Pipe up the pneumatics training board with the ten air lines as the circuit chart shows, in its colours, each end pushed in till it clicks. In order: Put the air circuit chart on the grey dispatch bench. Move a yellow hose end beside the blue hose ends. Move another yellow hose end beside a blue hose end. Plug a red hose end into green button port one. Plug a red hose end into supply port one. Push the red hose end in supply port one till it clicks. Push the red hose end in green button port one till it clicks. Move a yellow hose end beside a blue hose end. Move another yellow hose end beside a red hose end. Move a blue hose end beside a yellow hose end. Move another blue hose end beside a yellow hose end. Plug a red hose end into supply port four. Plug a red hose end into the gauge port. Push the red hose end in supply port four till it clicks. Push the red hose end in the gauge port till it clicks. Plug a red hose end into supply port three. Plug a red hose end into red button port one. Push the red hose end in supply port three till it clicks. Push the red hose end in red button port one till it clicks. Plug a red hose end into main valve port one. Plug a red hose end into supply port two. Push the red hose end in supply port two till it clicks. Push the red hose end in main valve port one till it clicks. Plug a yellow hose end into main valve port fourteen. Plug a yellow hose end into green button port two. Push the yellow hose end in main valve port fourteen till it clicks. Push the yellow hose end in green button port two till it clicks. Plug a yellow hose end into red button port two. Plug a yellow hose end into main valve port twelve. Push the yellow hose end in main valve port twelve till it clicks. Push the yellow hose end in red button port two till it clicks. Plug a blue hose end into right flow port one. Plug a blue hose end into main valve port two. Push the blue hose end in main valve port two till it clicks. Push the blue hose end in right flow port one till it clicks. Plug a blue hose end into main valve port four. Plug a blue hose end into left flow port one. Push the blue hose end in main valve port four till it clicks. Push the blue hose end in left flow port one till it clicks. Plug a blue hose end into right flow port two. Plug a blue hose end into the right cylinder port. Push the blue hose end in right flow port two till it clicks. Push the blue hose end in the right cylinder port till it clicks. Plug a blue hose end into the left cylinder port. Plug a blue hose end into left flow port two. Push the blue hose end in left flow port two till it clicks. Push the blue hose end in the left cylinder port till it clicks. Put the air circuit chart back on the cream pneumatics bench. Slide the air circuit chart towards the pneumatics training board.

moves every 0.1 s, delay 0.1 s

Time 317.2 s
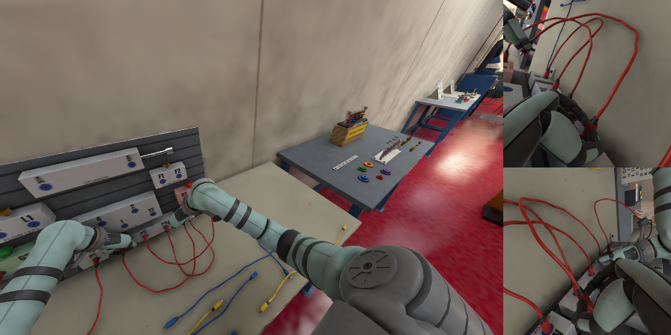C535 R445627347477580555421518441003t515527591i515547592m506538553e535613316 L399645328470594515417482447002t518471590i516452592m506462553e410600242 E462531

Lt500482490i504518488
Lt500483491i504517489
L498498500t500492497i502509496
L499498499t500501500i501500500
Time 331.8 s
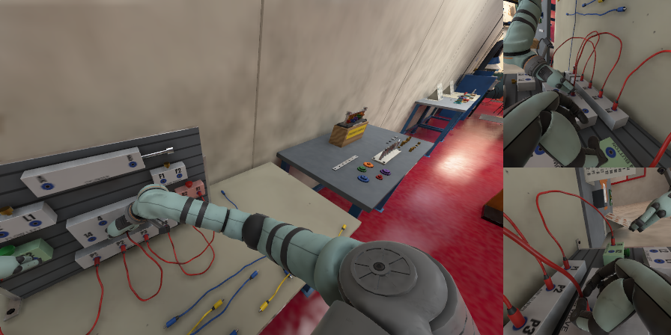C535 R407621332463582543421497439002t517527590i517545591m505538553e510599320 L376605295454580537422483440013t514478591i514443592m505463562e389599205 E462531

hold
hold
hold
R499500506t499504498i500497498
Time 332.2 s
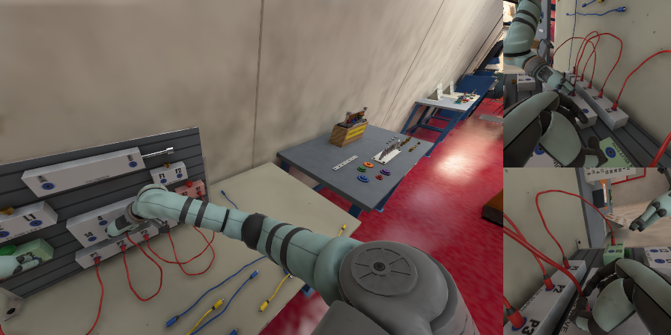C535 R406621332463582544421497439002t517527590i517545590m505538553e510599320 L375605295454580538422483440013t514478591i514443592m505463562e389599205 E462531

R500500504t500501500i500499500
R501499502t500499500i500501500
R501498500t500498500i500502500
Rt500497500i500503500
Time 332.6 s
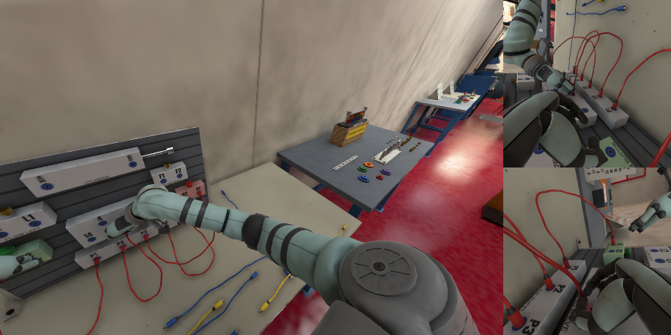C535 R407621331463582544421497439002t518527590i517546590m505538553e511599319 L376605294454580537422483440013t514478591i514443592m505463562e390599204 E462531

R502498500t500496501i500504501
R503497499t498493501i499509502m500499503
R503495498t497496501i498508502m500499506
R504489496t497499500m500498506
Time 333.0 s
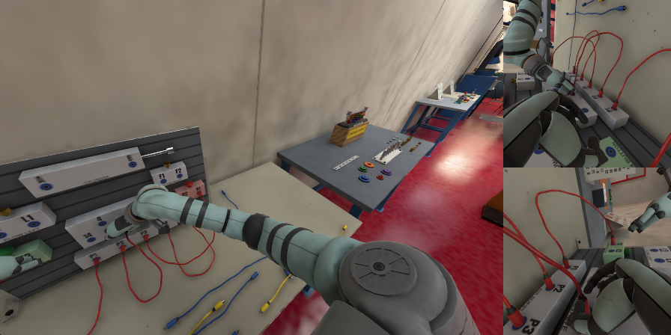C535 R408621331463582544421497439011t516521590i516554591m505537556e512599319 L376605294454580537422483440013t514478591i514443592m505463562e390599204 E462531

R505484494m500500505
R505485495m500500504
R504489496t500501500
R503493498
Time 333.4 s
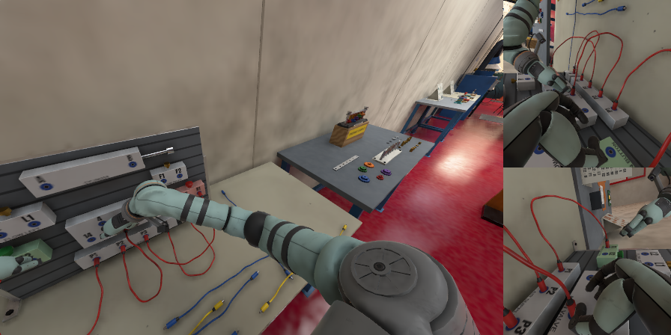C535 R409615329463582544421497439011t515522590i515556592m505536561e512598320 L376605294454580537422483440013t514478591i514443592m505463562e390599204 E462531

Rm500500501
hold
hold
R505496495500503500500t499499500i499501500 L505496495500497500500
R509493489500506500500 L510493489500494499500
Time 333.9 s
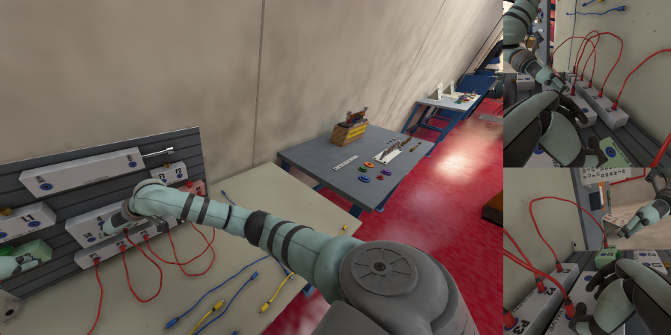C535 R409615329463582544421497439011t515523590i515556592m505536562e512598320 L376605294454580537422483440013t514478591i514443592m505463562e390599204 E462531

R515490482500510500500t500499500 L516489482501489499500e500503486
R520488477500514500500t500499500 L521487477501484499500e501503483
R526491479500518500500 L522492477501480499500
R531494486500520500500e508519486 L520498481502478498500
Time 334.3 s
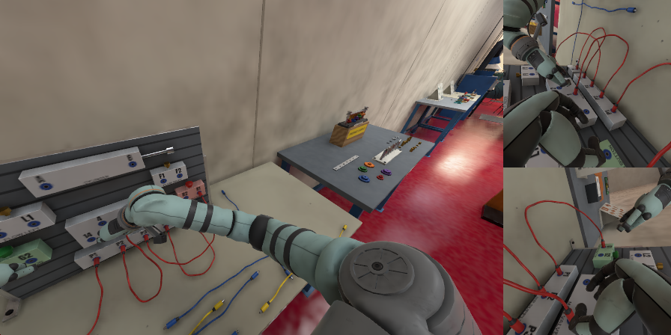C535 R416611321472582550411497455012t514522590i514557592m505536562e516603318 L383601285448581528435485425013t514478591i514443592m505463562e390600195 E462531

R535500495500521499500 L518506487502477498500
R537506503500522499500 L515511492502477499500
R538509507500523499500 L514514494502477499500e511514504
R538509508500522499500 L514514494502477499500e514517507
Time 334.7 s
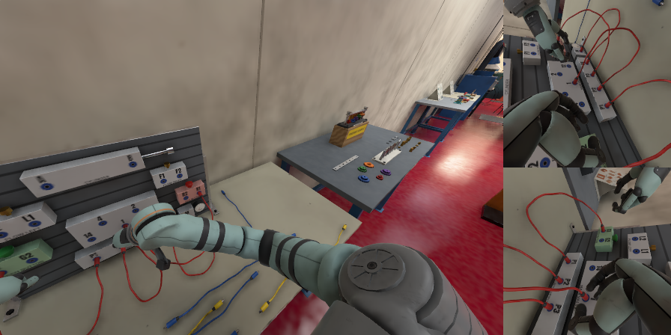C535 R430612319487582555402497481013t514522590i514557592m505536562e521611313 L389604280443581514461488409013t514478591i514443592m505463562e392603194 E462531

R539509508500522498500 L513514494502476499500
R540510507500523498500 L513514493502476500500
R539510507501522499500 L513514493502477500500
R539510508501522499500e515513485 L513514494502476500500
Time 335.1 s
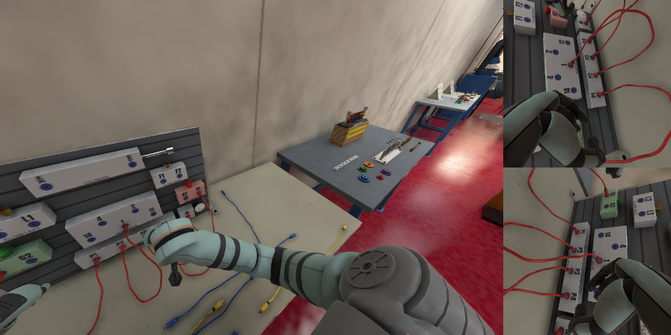C535 R447616322506583556401498515013t514522590i514557592m505536562e528619305 L394611276442582496496492400013t514478591i514443592m505463562e398610197 E462531

R538510509500522498500e515509489 L513514495502476501500
R539510509500522498500e514510484 L513514495502476501500
R539510509500523498500e513511479 L513514494502477501500
R539510508500523498500e511511478 L513515493502477502500
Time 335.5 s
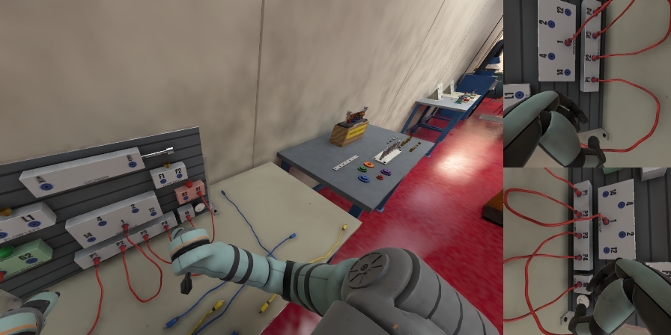C535 R464621326524583551411498546013t514522590i514557592m505536562e535625298 L399618273447582478532496405013t514478591i514443592m505463562e411620203 E462531

R536509507500520499500e510510480 L511514493501478502500
R532508507500518499500e509508482 L510512495501481501500
R523506505500514498500 L507508496501486501500
R515504503501509498500 L505505497501491501500
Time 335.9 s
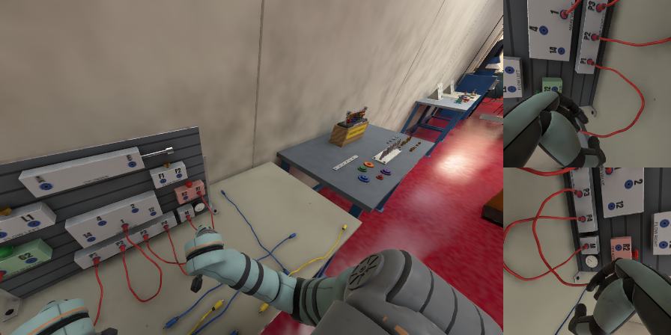C535 R480625329539583540429499570013t514522590i514557592m505536562e540629289 L404624270455582464561499421013t514478591i514443592m505463562e426627207 E462531

R508502501501504499500
L501500499500499500500
hold
hold
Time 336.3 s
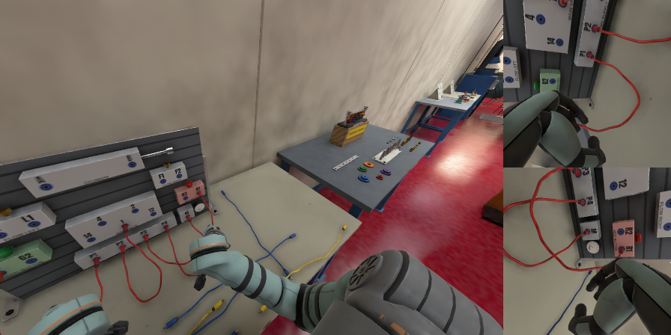C535 R484627330543582537435500576013t514522590i514557592m505536562e541630287 L405626270458582461567500426013t514478591i514443592m505463562e430628208 E462531

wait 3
R499499499
hold
hold
R501498499
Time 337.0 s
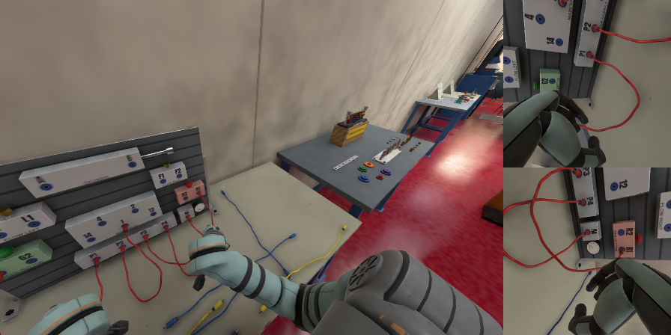C535 R484627330543582537435500576013t514522590i514557592m505536562e541630287 L405626270458582461567500426013t514478591i514443592m505463562e430628208 E462531

hold
B499504500
B497516500
B494531500
B492542500
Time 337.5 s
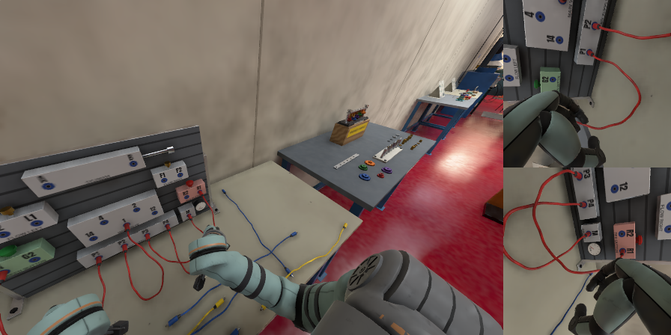C535 R483627329543583537435500576013t514522590i514557592m505536562e540629286 L404626269457581461567500426013t514478591i514443592m505463562e429628206 E462531

B491547500
B492543500
B494531500
L506497506 B497515500
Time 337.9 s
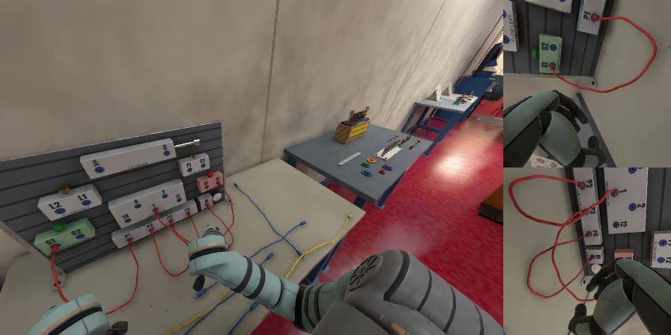C534 R485626331544581538435500576013t514522590i514557592m505536562e544630290 L406627271458583462567500426013t514478591i514443592m505463562e433628211 E462531

hold
hold
hold
hold
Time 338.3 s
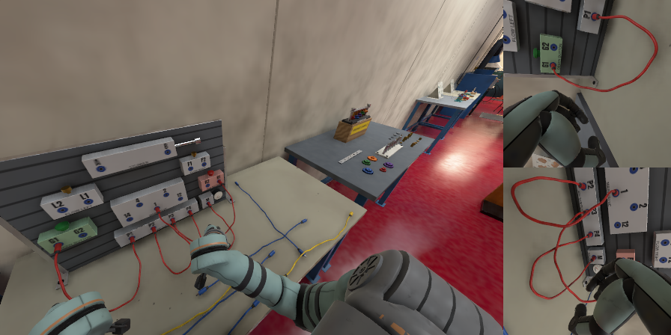C535 R483627330543582537435500576013t514522590i514557592m505536562e540630285 L405626269458582461567500426013t514478591i514443592m505463562e429628206 E462531

hold
hold
hold
hold
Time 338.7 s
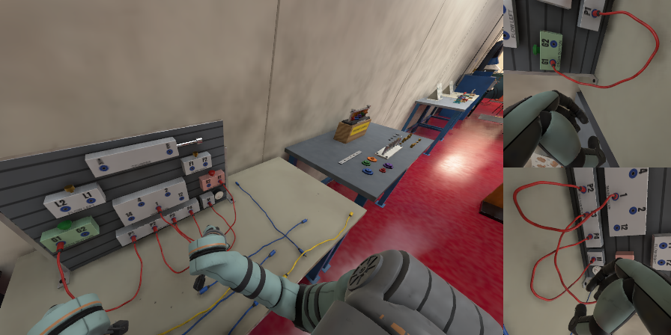C535 R484627330543582537435500576013t514522590i514557592m505536562e541630287 L405626270458582461567500426013t514478591i514443592m505463562e430628208 E462531

R505503497 L502502494500499500500
R509507492 L501507486500498500500
R516513487500501500500 L500514476500497500500e504505474
R522520482 L500520467500496500500e504505463
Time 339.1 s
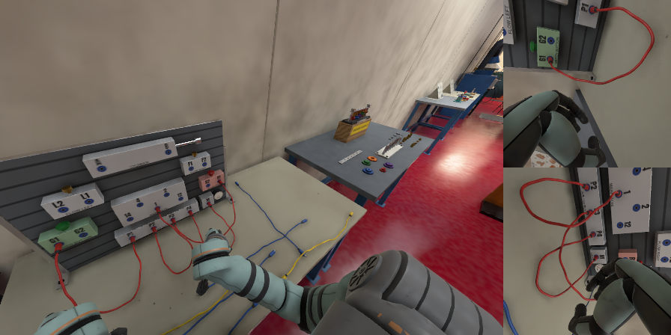C535 R488631327543582537435500576013t514522590i514557592m505536562e547631284 L405630264459582460569500428013t514478591i514443592m505463562e431630201 E462531

R525525480500502500500 L500524462500496500500
R526528481 L500528461500495500500
R523529483 L501530465500496500500
R518528486e530494498 L500528471499497500500
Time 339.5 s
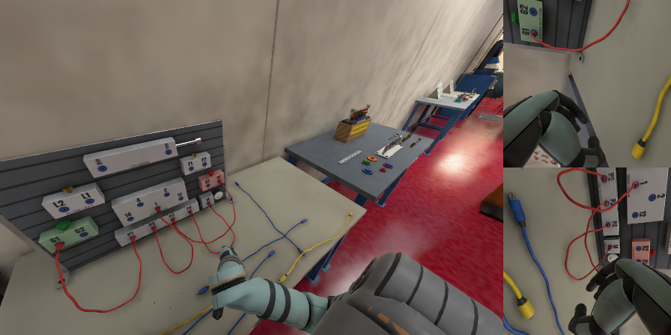C535 R498643319544582537436499577013t514522590i514557592m505536562e563630280 L405643248461582458574500432013t514478591i514443592m505463562e430629181 E462531

R512522490499501500500e520495501 L500522480499498500500
R508514495 L500514488
R504506498 L500506495
R501501499500500500500
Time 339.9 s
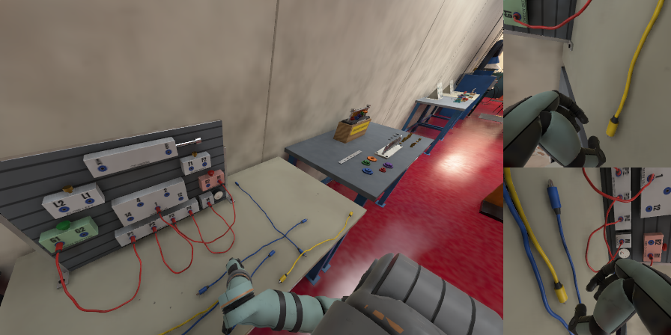C535 R502650316544582536437500578013t514522590i514557592m505536562e569628281 L405650242462582457575500434013t514478591i514443592m505463562e428627174 E462531

L501499500
hold
L500499499
R499502499 L500502500
R498506499 L500507500
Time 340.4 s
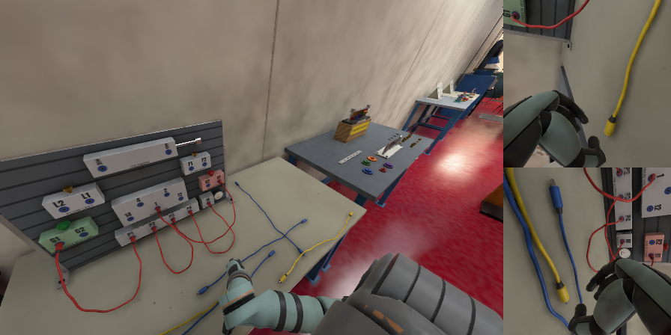C535 R502651316544582536437500578013t514522590i514557592m505536562e570628280 L405650242462582457575500434013t514478591i514443592m505463562e428627173 E462531

R498510500 L500512500501499500500
R498513500 L500514500e493497499
R498513499500499500500 L500513500
R499510499 L500511500
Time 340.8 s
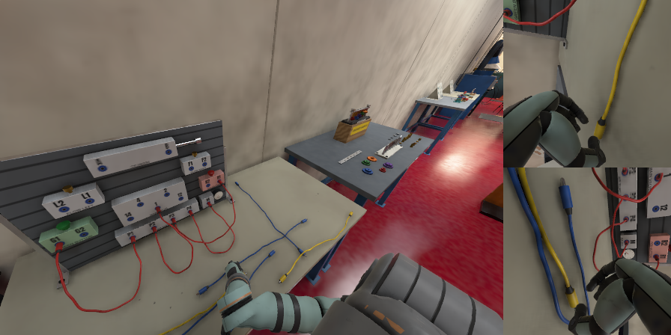C535 R500656316544582536437500578013t514522590i514557592m505536562e569628282 L405656242462582457576500435013t514478591i514443592m505463562e426626173 E462531

R500507500500500500500 L501507500
R501504500 L501504500
hold
hold
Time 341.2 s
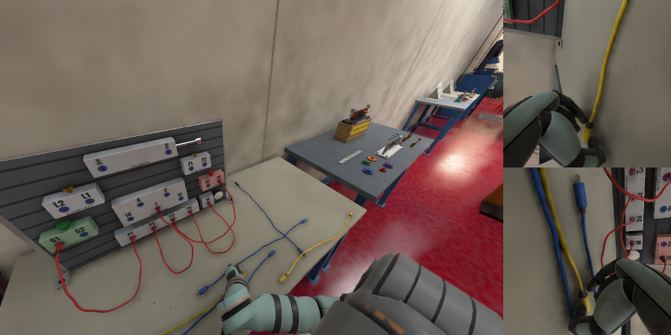C535 R500659316545582536437500577013t514522590i514557592m505536562e570628282 L405659243462582457576501435013t514478591i514443592m505463562e425626173 E462531

Lt501500500
hold
Rt501503500i501497500 Lt501497500i500503500
R501498499t501505500i501495500 L500499499t501495500i501505500
R501497498i501495500
